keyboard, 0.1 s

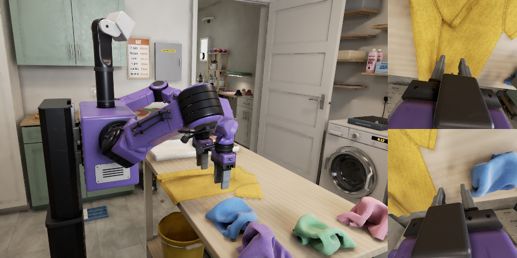R 111 425 896, -1 100 0, 40 0 -92, 40. L 47 435 1090, 4 100 1, 40 0 -92, 35. Base. Camera 1357, 1 24 97, 100 -2 0

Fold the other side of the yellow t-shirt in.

R> d19 f1 w8 L> a14 f1 s13
